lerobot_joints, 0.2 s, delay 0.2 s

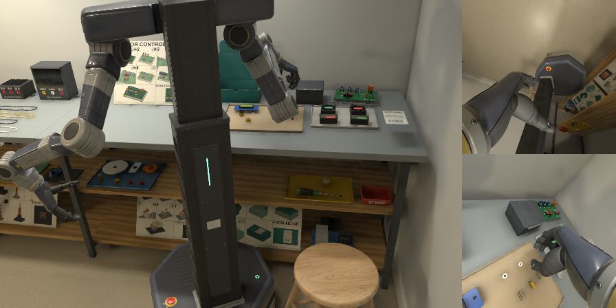R joints -66 -28 91 124 -6 -107 63, 277 -467 914, 1 -1 -100, 5 -100 1, 25, tips 15 28 123, 24 68 125, 7 68 125, -10 40 65, -22 39 59. L joints -36 -52 76 69 67 -100 56, 26 425 748, 26 -89 -38, 48 -23 85, 96, tips 15 12 123, 21 -106 124, 4 -106 125, -13 -107 122, -28 -104 102. Torso joints 598. Base. Camera -1228 220 1545, 83 -24 -50, -30 -95 -6
{"right_j1.pos": -65.9, "right_j2.pos": -28.1, "right_j3.pos": 91.5, "right_j4.pos": 124.0, "right_j5.pos": -5.8, "right_j6.pos": -107.4, "right_j7.pos": 63.4, "right_grip.pos": 27, "right_thumb_x.pos": 15.3, "right_thumb_y.pos": 27.7, "right_thumb_z.pos": 123.5, "right_index_x.pos": 23.6, "right_index_y.pos": 67.9, "right_index_z.pos": 124.8, "right_middle_x.pos": 6.6, "right_middle_y.pos": 68.4, "right_middle_z.pos": 124.6, "right_ring_x.pos": -10.0, "right_ring_y.pos": 39.9, "right_ring_z.pos": 64.6, "right_little_x.pos": -21.5, "right_little_y.pos": 38.8, "right_little_z.pos": 58.5, "left_j1.pos": -35.6, "left_j2.pos": -52.2, "left_j3.pos": 76.0, "left_j4.pos": 68.9, "left_j5.pos": 67.4, "left_j6.pos": -100.1, "left_j7.pos": 56.3, "left_grip.pos": 100, "left_thumb_x.pos": 15.0, "left_thumb_y.pos": 12.0, "left_thumb_z.pos": 123.1, "left_index_x.pos": 21.1, "left_index_y.pos": -105.7, "left_index_z.pos": 124.2, "left_middle_x.pos": 4.0, "left_middle_y.pos": -106.2, "left_middle_z.pos": 125.3, "left_ring_x.pos": -12.5, "left_ring_y.pos": -106.9, "left_ring_z.pos": 121.5, "left_little_x.pos": -28.1, "left_little_y.pos": -104.4, "left_little_z.pos": 102.2, "t1.pos": 598.5, "forward.pos": 0.0, "left.pos": 0.0, "turn_left.pos": 0.0}

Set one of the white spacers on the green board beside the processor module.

{"right_j1.pos": -51.7, "right_j2.pos": -25.3, "right_j3.pos": 71.0, "right_j4.pos": 119.4, "right_j5.pos": -11.9, "right_j6.pos": -98.7, "right_j7.pos": 69.8, "right_grip.pos": 30, "right_thumb_x.pos": 15.2, "right_thumb_y.pos": 24.3, "right_thumb_z.pos": 124.7, "right_index_x.pos": 23.6, "right_index_y.pos": 68.4, "right_index_z.pos": 125.5, "right_middle_x.pos": 6.6, "right_middle_y.pos": 68.4, "right_middle_z.pos": 125.6, "right_ring_x.pos": -10.0, "right_ring_y.pos": 40.1, "right_ring_z.pos": 66.0, "right_little_x.pos": -21.4, "right_little_y.pos": 39.2, "right_little_z.pos": 59.4, "left_j1.pos": -35.6, "left_j2.pos": -52.2, "left_j3.pos": 76.0, "left_j4.pos": 68.9, "left_j5.pos": 67.5, "left_j6.pos": -100.2, "left_j7.pos": 56.3, "left_grip.pos": 100, "left_thumb_x.pos": 15.0, "left_thumb_y.pos": 12.0, "left_thumb_z.pos": 123.1, "left_index_x.pos": 21.1, "left_index_y.pos": -105.7, "left_index_z.pos": 124.2, "left_middle_x.pos": 4.0, "left_middle_y.pos": -106.2, "left_middle_z.pos": 125.3, "left_ring_x.pos": -12.6, "left_ring_y.pos": -106.9, "left_ring_z.pos": 121.5, "left_little_x.pos": -28.2, "left_little_y.pos": -104.4, "left_little_z.pos": 102.2, "t1.pos": 598.7, "forward.pos": 0.0, "left.pos": 0.1, "turn_left.pos": 0.0}
